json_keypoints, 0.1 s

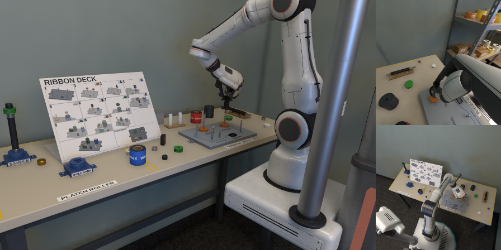R 519 -247 160, 31 -36 -88, -77 -64 0, 8, tips 21 46 176, 22 85 178, 10 64 89, -15 61 79, -31 60 72. Base. Camera -260 811 450, 66 -68 -32, -70 -71 5
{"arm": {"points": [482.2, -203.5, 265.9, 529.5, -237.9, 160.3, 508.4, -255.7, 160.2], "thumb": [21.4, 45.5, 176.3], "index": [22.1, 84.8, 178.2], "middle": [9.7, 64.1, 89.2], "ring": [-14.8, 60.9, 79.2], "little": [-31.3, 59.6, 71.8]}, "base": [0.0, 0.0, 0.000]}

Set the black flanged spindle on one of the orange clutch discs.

{"arm": {"points": [483.0, -203.4, 261.3, 527.4, -240.3, 155.7, 512.1, -253.1, 155.6], "thumb": [23.2, 59.8, 172.7], "index": [24.2, 70.7, 173.8], "middle": [9.5, 63.4, 88.9], "ring": [-15.1, 61.4, 78.9], "little": [-30.7, 59.5, 71.7]}}
